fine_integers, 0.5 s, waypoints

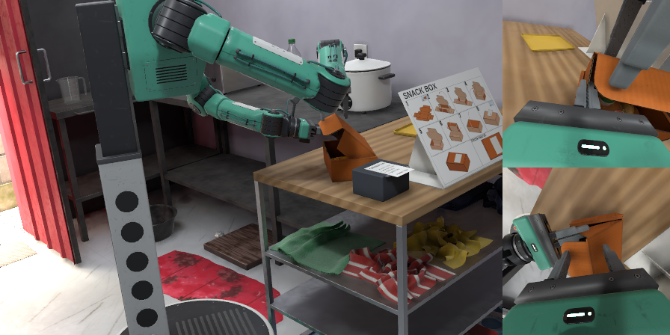R 573 21 165, 1 0 -100, 96 -26 1, 64. L 581 48 102, 95 -23 -23, -22 -97 5, 2. Base. Camera -141 -1699 629, 23 92 -32, 96 -27 -10
57315,2130,16465,24943,19045,111,6399,58067,4761,10180,23204,-2108,18262,214,0,0,0

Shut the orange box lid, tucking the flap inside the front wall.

57323,2119,16464,24947,19047,101,6399,56920,5050,10346,23213,-2094,18239,2414,1,-6,-5
